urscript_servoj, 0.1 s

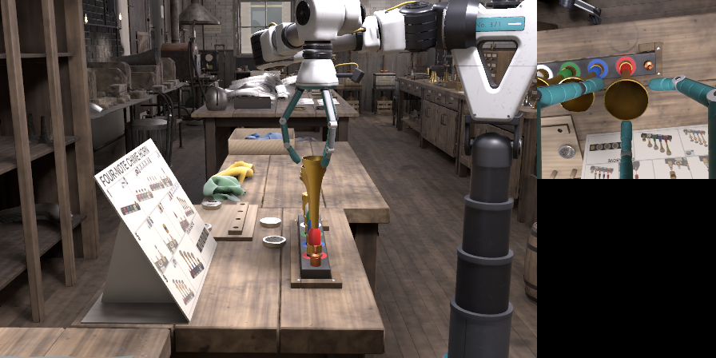R joints 73 60 -67 121 86 -101 67, 501 -283 246, 1 0 -100, 99 -15 1, 63, tips 0 -38 199, 32 19 199, -32 19 199. Torso joints 484. Base. Camera 1609 207 471, -86 -47 -22, -48 88 -1
servoj([1.2685, 1.0554, -1.1624, 2.1129, 1.5034, -1.7678, 1.1747])
rq_move(164)
set_thumb([0.000, -0.038, 0.199])
set_index([0.032, 0.019, 0.199])
set_middle([-0.032, 0.019, 0.199])
set_torso([0.484])
set_base([0.000, 0.000, 0.0000])

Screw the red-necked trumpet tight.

servoj([1.2811, 1.0626, -1.1805, 2.1124, 1.5109, -1.7532, 0.5260])
set_index([0.033, 0.020, 0.199])
set_torso([0.485])
set_base([0.000, 0.000, -0.0002])
